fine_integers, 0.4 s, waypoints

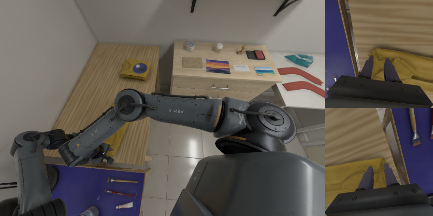R 483 106 63, 0 0 -100, -30 95 0, 32. L 624 146 77, 0 0 -100, 32 -95 0, 32. Base. Head -56 65. Camera 194 -50 773, 24 -35 -90, -83 -56 0
48264,10610,6315,-4771,31003,54,3190,62355,14633,7676,31007,5013,8,3200,0,0,0,-9753,11307

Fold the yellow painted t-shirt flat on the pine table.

48365,10243,4276,-4754,31025,46,3668,62476,14401,5013,30990,4972,-18,3600,1,-2,-6,-9753,11307
